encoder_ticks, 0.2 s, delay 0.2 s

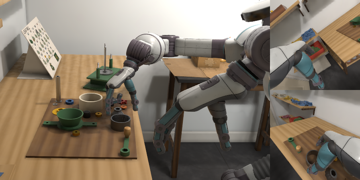R joints 112 45 -74 117 69 -62 54, 694 5 88, -15 30 -94, 90 43 -1, 66, tips 22 -1 153, 21 116 154, 8 54 93. L joints 37 75 43 112 81 -100 12, 546 602 289, 0 0 -100, -100 0 0, 119, tips 21 13 152, 30 -130 154, 6 -130 154. Torso joints 285. Base. Camera 714 1248 665, -5 -93 -37, -100 4 5
3327,2563,1209,3385,2835,1342,2666,66,22,-1,153,21,116,154,8,54,93,2465,2906,2537,3326,2972,914,2187,119,21,13,152,30,-130,154,6,-130,154,285,0,0,2048

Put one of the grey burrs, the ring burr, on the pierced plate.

3289,2567,1200,3382,2798,1372,2662,66,22,-1,153,21,116,154,8,54,92,2465,2906,2538,3326,2972,913,2187,119,21,13,152,30,-130,154,6,-130,154,285,0,0,2048
